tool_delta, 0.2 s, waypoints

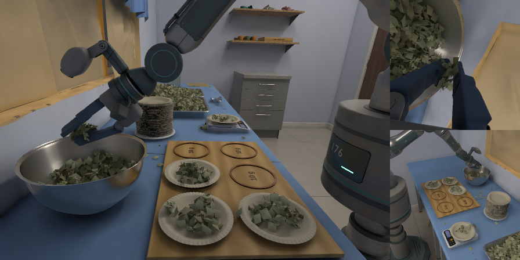R -260 169 439, -80 59 -11, -59 -80 -9, 13. Base. Camera 342, 1 33 94, 100 -3 0

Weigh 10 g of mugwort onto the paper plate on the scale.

R499500500500500500507 B500500500
